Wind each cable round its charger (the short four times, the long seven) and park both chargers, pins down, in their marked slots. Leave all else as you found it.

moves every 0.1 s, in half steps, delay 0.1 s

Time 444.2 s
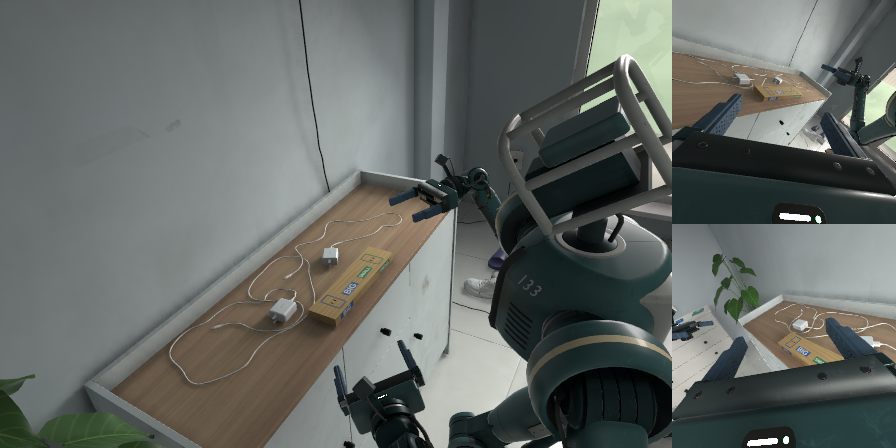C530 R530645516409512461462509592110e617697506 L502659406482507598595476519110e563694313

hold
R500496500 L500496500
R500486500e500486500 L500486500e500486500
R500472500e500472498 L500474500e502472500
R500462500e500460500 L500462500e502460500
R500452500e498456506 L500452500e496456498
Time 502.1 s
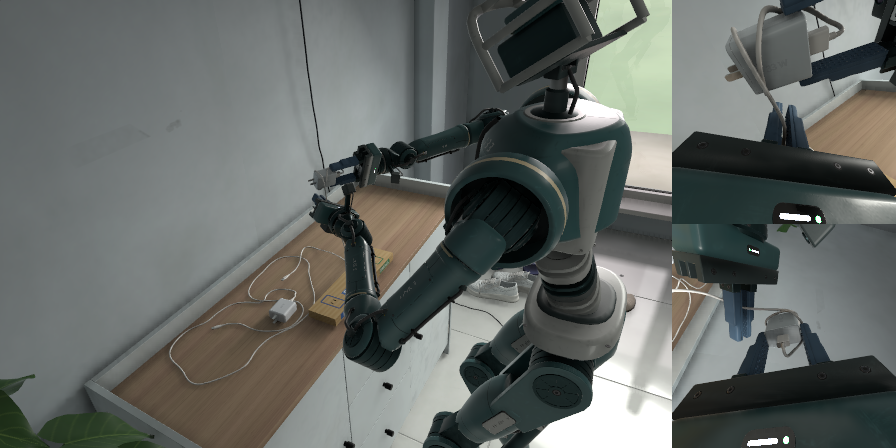C530 R486623529410500456513404474045e605620582 L478643533457500590576553537007e505652408

R502498500399500450500
R500498500403500453500e496478506
R500500498428502466500e498492502
R500498500451504477500
R500500500463506480500
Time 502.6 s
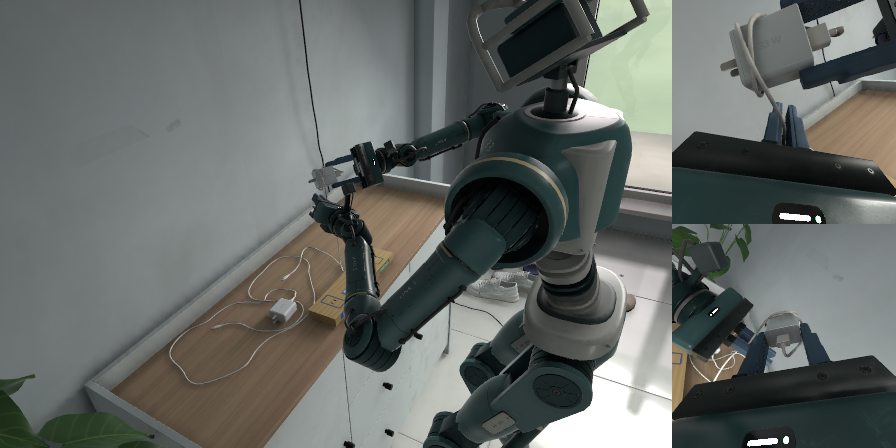C530 R486623529410500457476418552045e604616583 L477643533457500590576553537007e505652408

R500500500465508480500
R500498500465508482500
R500498500455506479500
R500498500428504468500
R500496498404502461500 L500500500500500500497
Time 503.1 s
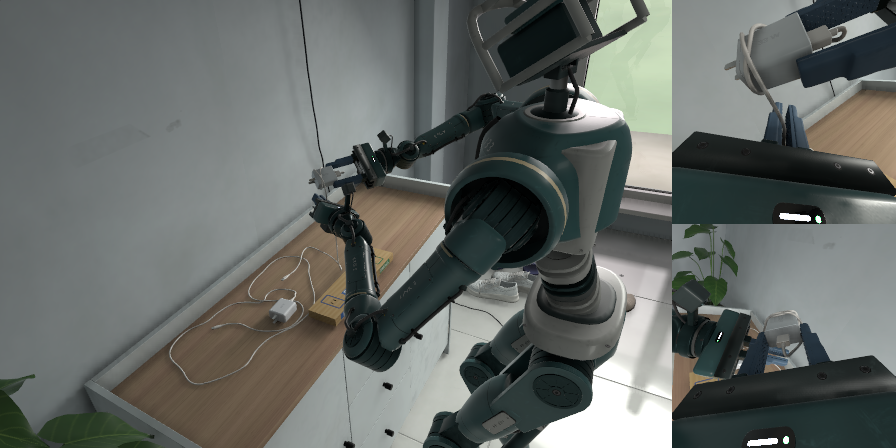C530 R486623529408503462466451580045e603609584 L478643533457500590577553537007e505652408

R500498498395500458500
R500496500393498458500 L500502500500500500504
R500494498395496458500
R500498498395494456500
R500498498397494456500
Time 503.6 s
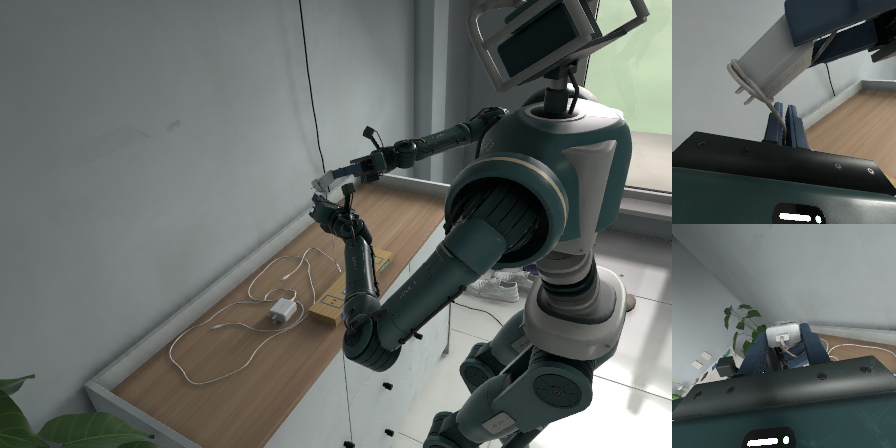C530 R486623529410501457467560572045e605620582 L477643533457500590577553537006e505652408

R500498498397496454500
R500496498397500452500
R500498498397500450500
R500500500397500450500 L500502500502500496500
R500500502399500452500 L500502500504500494500
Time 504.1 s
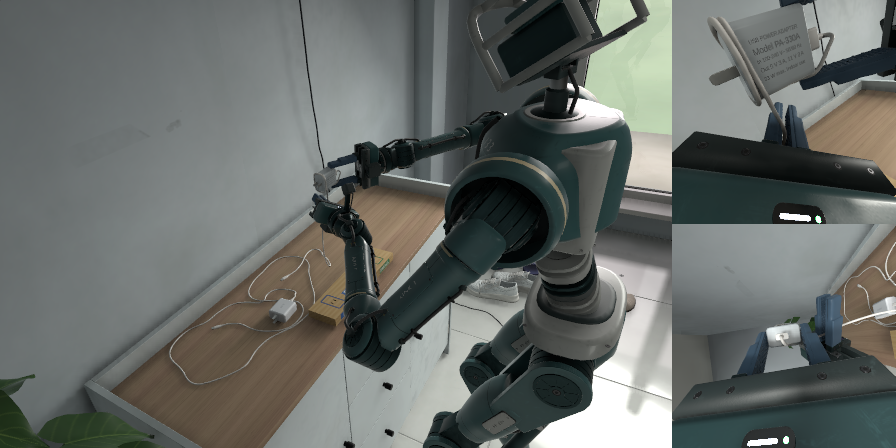C530 R486623529410500456506599487045e606622581 L477643533457500590577552537006e505652408

R502500500399500450500 L500500500504500494500
R502498498399500450500 L500500500504500494500
R500498500399500450500 L500498500504500494500
R500500500399500450500 L500500500504500496500
R500500500399500450500 L500500500502500498500
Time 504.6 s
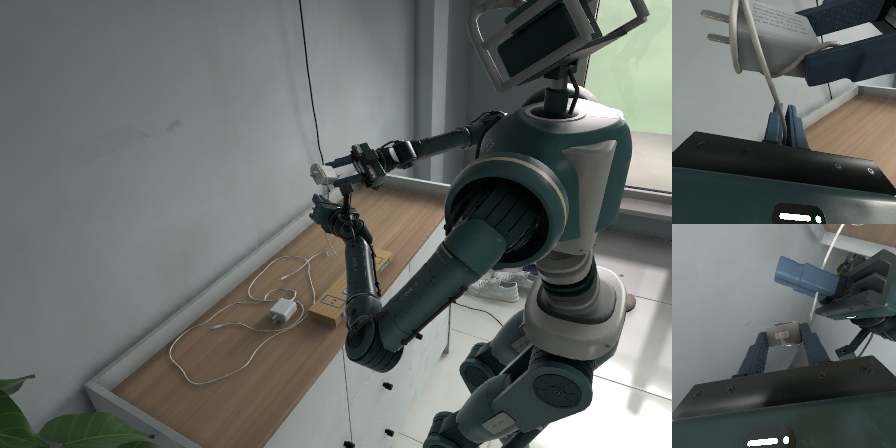C530 R487623529410500456541535416045e606621581 L478643533457500590580546539006e506653409

R500500500397500450500
R500500500397500450500
R500500500399498450500
R500498500399498452500
R500498502401500452500
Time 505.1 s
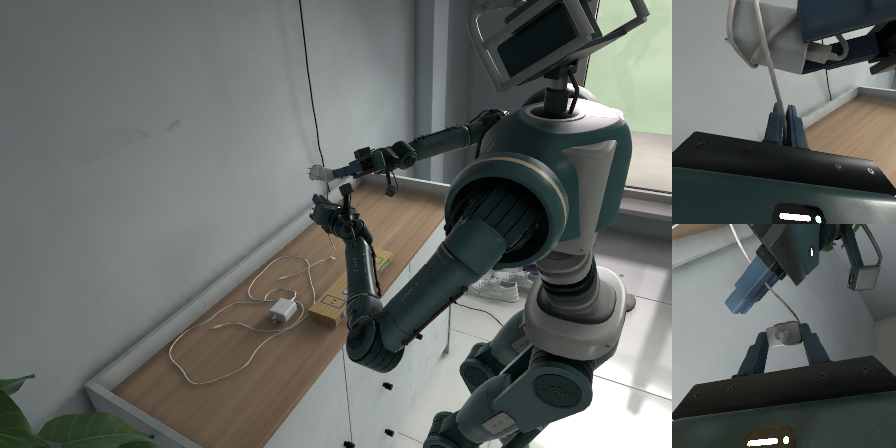C530 R487623529410500456537443427045e605620582 L478643533457500590580546539006e506653409

R500500500401500450500
R500498500399500450500 L498500500
R500498498399500450500 L496500498
R500498500399500450500e494482504 L494500496
R500500500399504450500e498492502
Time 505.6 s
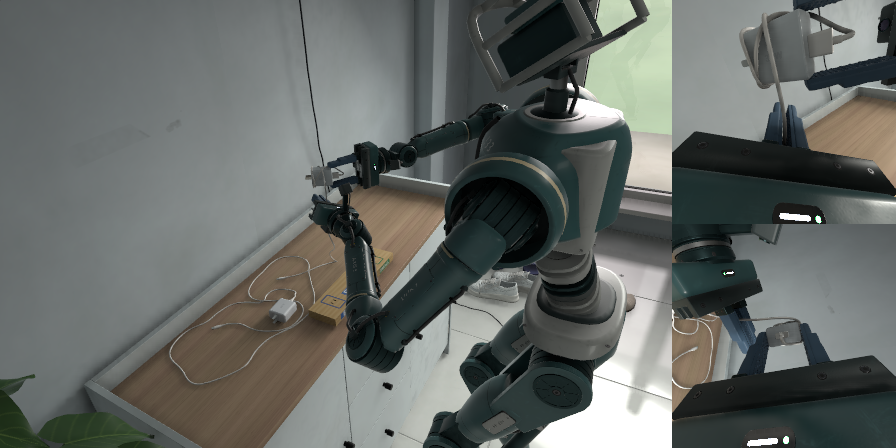C530 R487623529410500456495401509045e605616583 L477643533457500590580546539006e506653408

R500500500399506450500 L496500498
R500500500399506452500 L496500498
R500500500405504455500
R500498500428500466500
R500498498455496481500 L500500500500500500524
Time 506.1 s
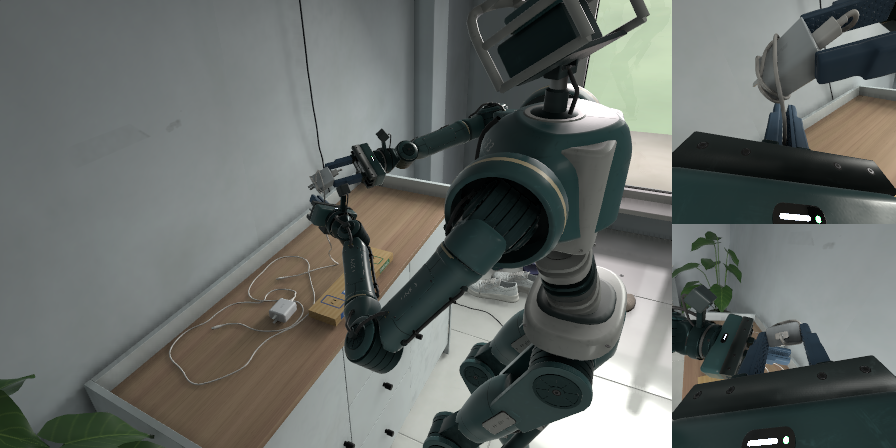C530 R486623529409501459462456582045e605616583 L476643532457500590580546539006e505653408

R500498500478498493500
hold
hold
hold
hold
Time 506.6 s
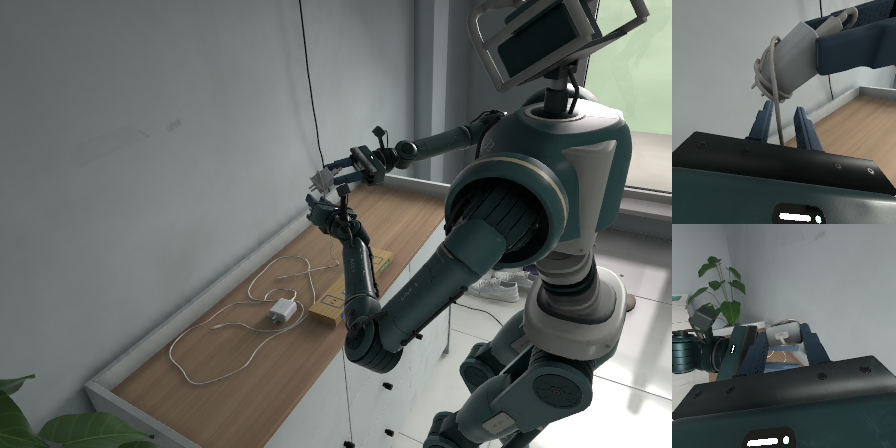C530 R486623529410500457459471587045e606621581 L476643532457500590580546539030e505653408

L506498492502500494514
L514498469507500484500
L527496440514500473500
L537494416520500461500
L541492408527502446500
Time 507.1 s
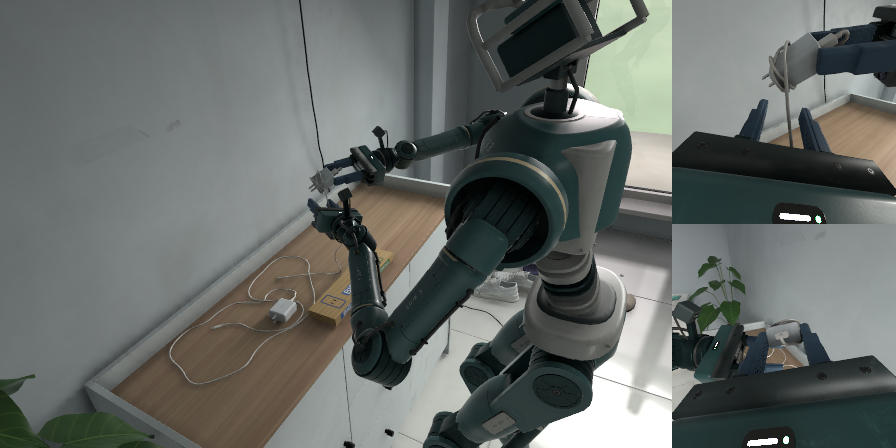C530 R486623529410500457459471587045e606621581 L480643523456500590586529542044e508654401

L536488422538506434500
L523482447546510423500
R500500500 L507478476553514419500
L496476496557516419500
L490476503557516419500
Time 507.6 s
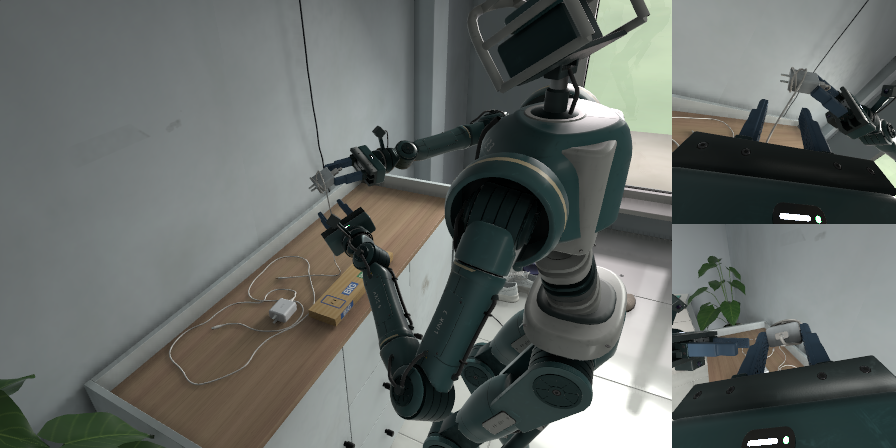C530 R487623529410500457459471587045e606621581 L487638508461491592583453531044e523659386

L490474503557516417500
L488476503557516417500
L486476507554514423500
L481476519543510439500
L478478531530508458500
